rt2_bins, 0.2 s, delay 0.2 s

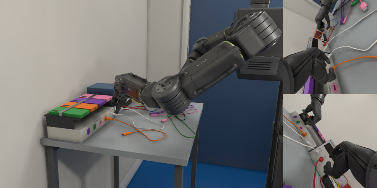R 566 -213 887, 76 11 -64, 53 47 71, 6, tips 14 26 90, 15 53 91, 5 37 62, -8 33 56, -18 33 50. L 594 -1 886, 40 1 -92, -17 98 -6, 7, tips 14 -26 90, 15 -53 92, 5 -36 62, -8 -34 55, -18 -32 50. Base. Camera 176 1079 1255, 26 -93 -24, -96 -27 1

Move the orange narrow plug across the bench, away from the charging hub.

0 128 128 128 128 128 128 236 128 128 128 128 128 128 128 128 128 128 128 128 128 128 128 113 147 118 127 133 168 234 128 128 128 128 128 128 128 128 128 128 128 128 128 128 128 128 128 128
